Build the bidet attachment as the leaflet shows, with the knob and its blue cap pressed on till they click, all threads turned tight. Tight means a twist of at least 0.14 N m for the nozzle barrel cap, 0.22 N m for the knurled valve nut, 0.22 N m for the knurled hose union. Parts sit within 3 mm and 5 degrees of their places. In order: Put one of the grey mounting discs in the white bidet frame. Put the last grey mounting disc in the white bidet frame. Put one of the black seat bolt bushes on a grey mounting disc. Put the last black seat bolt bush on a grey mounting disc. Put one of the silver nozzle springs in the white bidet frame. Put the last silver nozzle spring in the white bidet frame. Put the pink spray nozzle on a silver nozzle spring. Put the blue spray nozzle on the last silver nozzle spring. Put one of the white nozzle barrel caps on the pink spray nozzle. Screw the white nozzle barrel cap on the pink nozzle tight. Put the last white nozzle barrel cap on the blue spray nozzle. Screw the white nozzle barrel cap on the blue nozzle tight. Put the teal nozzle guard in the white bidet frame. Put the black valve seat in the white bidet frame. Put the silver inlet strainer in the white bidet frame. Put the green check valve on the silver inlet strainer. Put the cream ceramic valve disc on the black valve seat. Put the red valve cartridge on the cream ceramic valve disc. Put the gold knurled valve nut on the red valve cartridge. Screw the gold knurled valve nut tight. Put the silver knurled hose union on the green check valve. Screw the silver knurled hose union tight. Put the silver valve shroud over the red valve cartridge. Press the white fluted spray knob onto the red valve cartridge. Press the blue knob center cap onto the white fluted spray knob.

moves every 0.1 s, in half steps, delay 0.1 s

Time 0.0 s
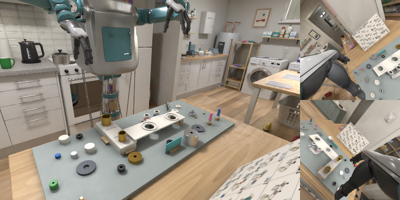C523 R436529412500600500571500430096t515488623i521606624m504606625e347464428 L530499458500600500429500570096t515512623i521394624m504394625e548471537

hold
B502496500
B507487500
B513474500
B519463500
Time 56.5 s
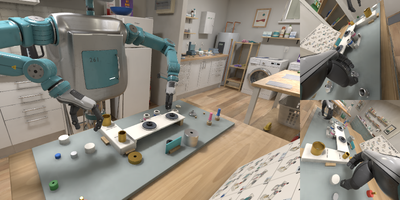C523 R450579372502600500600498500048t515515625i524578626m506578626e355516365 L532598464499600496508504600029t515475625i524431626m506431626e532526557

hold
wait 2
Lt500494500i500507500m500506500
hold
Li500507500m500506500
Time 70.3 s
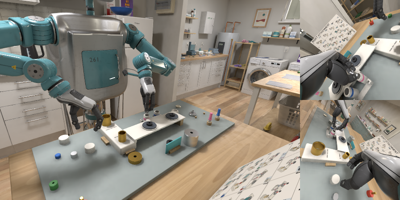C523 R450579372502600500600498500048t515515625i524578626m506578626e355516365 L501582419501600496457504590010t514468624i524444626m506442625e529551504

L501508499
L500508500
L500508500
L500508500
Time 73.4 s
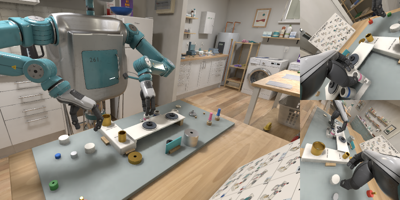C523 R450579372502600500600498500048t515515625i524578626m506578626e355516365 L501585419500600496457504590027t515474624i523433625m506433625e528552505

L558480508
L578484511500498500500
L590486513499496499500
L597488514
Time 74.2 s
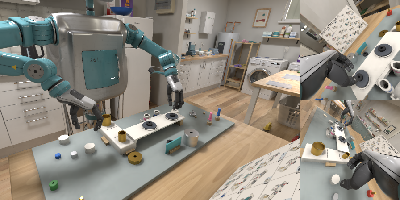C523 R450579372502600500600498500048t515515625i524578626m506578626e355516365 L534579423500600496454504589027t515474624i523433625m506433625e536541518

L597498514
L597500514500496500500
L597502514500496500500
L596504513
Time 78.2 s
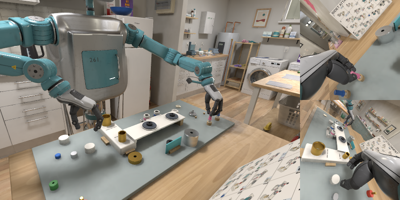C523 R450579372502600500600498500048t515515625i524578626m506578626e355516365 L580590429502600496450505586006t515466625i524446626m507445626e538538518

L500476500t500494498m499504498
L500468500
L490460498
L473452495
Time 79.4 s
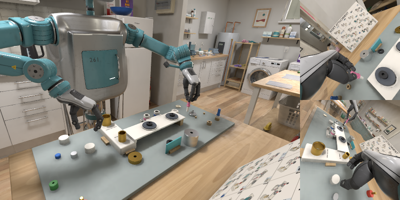C523 R450579372502600500600498500048t515515625i524578626m506578626e355516365 L547570425502600495452505588005t516465625i524445625m506445626e539535521

L396490484500504500500
L394494486500504500500e492512455
L396496487
L397500486501504501500
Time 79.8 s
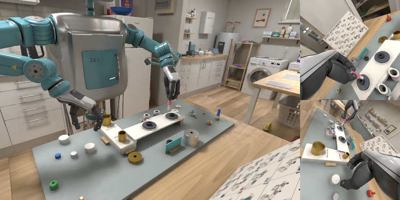C523 R450579372502600500600498500048t515515625i524578626m506578626e355516365 L524568422502600495455505589005t516465625i524445625m506445626e538538513

L405506486
L424512490
L449516494500502500500
L477516497t500493498m500506497
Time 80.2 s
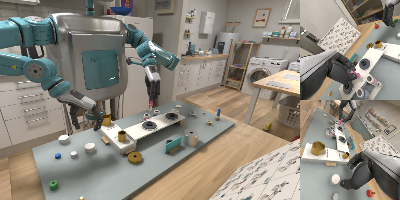C523 R450579372502600500600498500048t515515625i524578626m506578626e355516365 L504569419502600495456505590005t516465625i524445625m506445626e533543502

L494512500
hold
hold
hold
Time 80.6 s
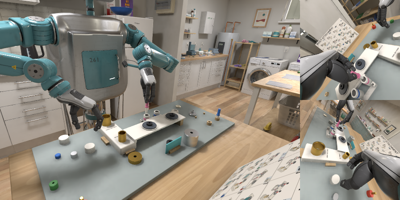C523 R450579372502600500600498500048t515515625i524578626m506578626e355516365 L501572419502600495457505590005t516465625i524445625m507445626e532545501

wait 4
L500502500
L501506499501500499500
L501508499
L500508500
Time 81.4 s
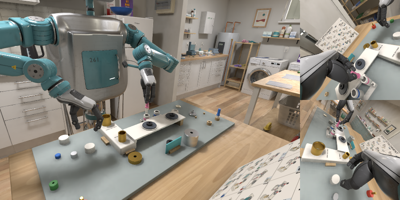C523 R450579372502600500600498500048t515515625i524578626m506578626e355516365 L501572419502600496457505590005t516465625i524445625m507445626e532545501

L500510500
L500508500
L500506500
L500508500
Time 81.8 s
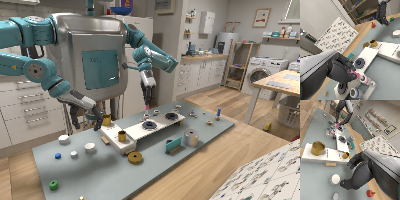C523 R450579372502600500600498500048t515515625i524578626m506578626e355516365 L501574419502600496457505590005t516465625i524445625m507445626e532545501

L500512500
L500512500
L500512500
L500512500
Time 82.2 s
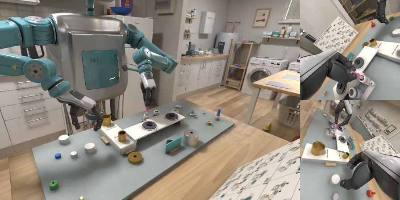C523 R450579372502600500600498500048t515515625i524578626m506578626e355516365 L501576419502600496457505590005t516465625i524445625m507445626e531546502

L500512500i499501500
L500510500
L500510500
L500512500
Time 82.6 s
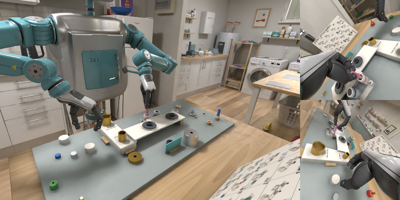C523 R450579372502600500600498500048t515515625i524578626m506578626e355516365 L501579419502600496457505590005t516465625i524445626m507445626e531547502

L500512500
L500510500
L500508500e501496501
L500508500
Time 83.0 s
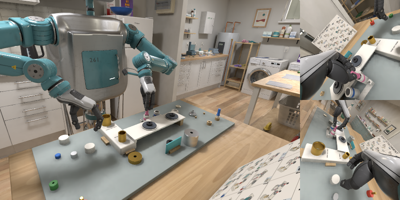C523 R450579372502600500600498500048t515515625i524578626m506578626e355516365 L501581419502600496457505590005t516465625i523445626m507445626e530549503

L500510500
L500512500
L500510500
L500510500
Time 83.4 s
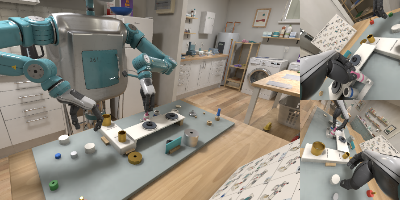C523 R450579372502600500600498500048t515515625i524578626m506578626e355516365 L501583419502600496457505590005t516465625i523445626m507445626e530549504

L500512500
L500512500
L501512501
L501508501
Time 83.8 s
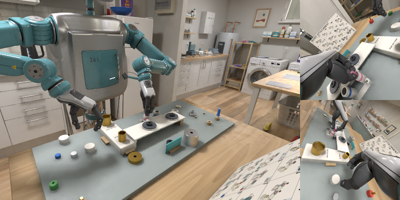C523 R450579372502600500600498500048t515515625i524578626m506578626e355516365 L501585419502600496457505590005t516465625i523445626m507445626e530550504

L500504500
hold
hold
hold
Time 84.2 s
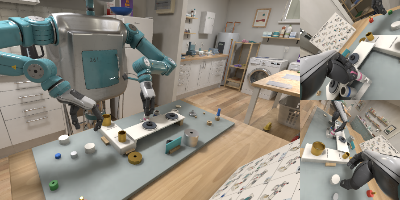C523 R450579372502600500600498500048t515515625i524578626m506578626e355516365 L502587419502600496457505590005t516465625i523445626m507445626e529550505

Lt499496499m499503498
Lt500499500i500501500m500501500
Lt500501500i500499500m500499500
Lt500502500i500498500m500498500
Lt500502500i500497500m500498500
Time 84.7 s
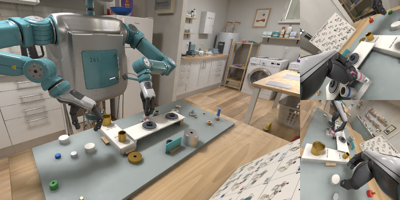C523 R450579372502600500600498500048t515515625i524578626m506578626e355516365 L502587419502600496457505590007t516467625i524445626m507445626e529550505

Lt500503500i500496500m500497500
Lt500507500i500491500m500490500
Li500490499m500490499
Lt500504500i500493500
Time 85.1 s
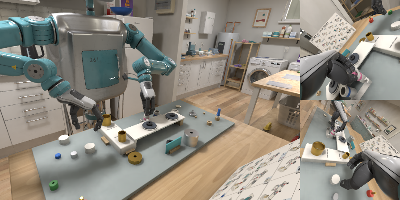C523 R450579372502600500600498500048t515515625i524578626m506578626e355516365 L502587419502600496457505590015t516470625i523440626m507440626e529550505

hold
hold
Lt499500499
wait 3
L500496500
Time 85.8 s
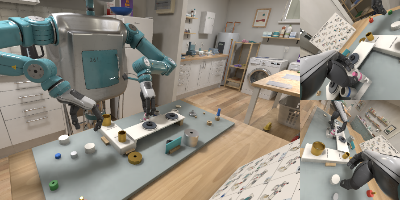C523 R450579372502600500600498500048t515515625i524578626m506578626e355516365 L502587419502600496457505590026t515474624i523433626m507433625e529550505

L503488500
L508480503
L525476506
L551476512500498500500
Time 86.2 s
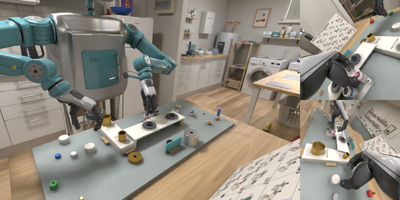C523 R450579372502600500600498500048t515515625i524578626m506578626e355516365 L503584419502600496457505590026t515474624i523433626m507433625e530549505

L573480518
L592486523500498500500
L600488526500496500500e525464557
L600490526e522462554
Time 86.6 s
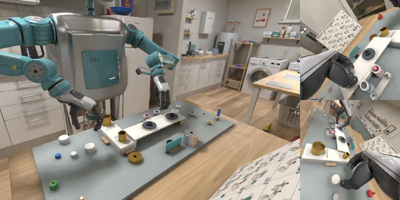C523 R450579372502600500600498500048t515515625i524578626m506578626e355516365 L520580424503600496456505589026t515474624i523433626m507433625e535544513

L601492524500498500500
L603496526500498500500
L603496526500496500500
L603496526500496500500
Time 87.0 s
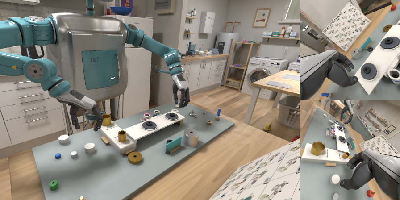C523 R450579372502600500600498500048t515515625i524578626m506578626e355516365 L542579429502600496454504589026t515474624i523433626m507433625e539536524

L601496524
L600500526499498499500
L601502527499496499500
L603502526
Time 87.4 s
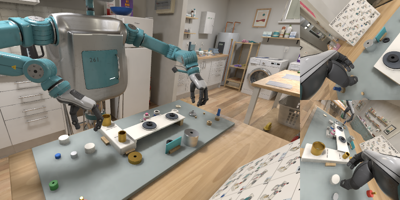C523 R450579372502600500600498500048t515515625i524578626m506578626e355516365 L564578434502600496452505588026t515474624i523433626m507433625e540532529

L601504524500498500500
L600508526500496500500
L592510523
L575514520
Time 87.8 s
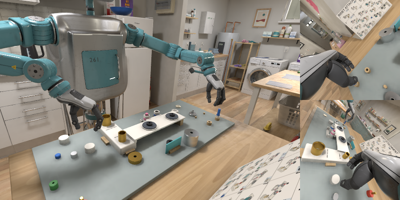C523 R450579372502600500600498500048t515515625i524578626m506578626e355516365 L586579440502600496450504586026t515474624i523433626m507433625e541531527

L552518514
L525518506
L507514502
L500508500500498500500
